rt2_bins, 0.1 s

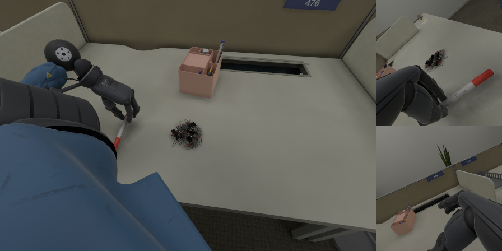R 450 -45 315, -17 83 -53, 98 21 1, 96, tips 17 -13 122, 29 106 123, 6 107 125, -18 107 121. L 246 485 39, 2 1 -100, -74 68 -1, 6, tips 16 -33 123, 24 -56 125, 6 -56 124, -13 -41 58. Camera 172 62 452, 39 51 -77, 79 -61 0

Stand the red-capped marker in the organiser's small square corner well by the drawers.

0 128 128 128 128 128 128 0 128 128 128 128 128 128 128 128 128 128 128 128 139 132 144 136 118 126 255 128 128 128 128 128 128 128 128 128 128 127 127
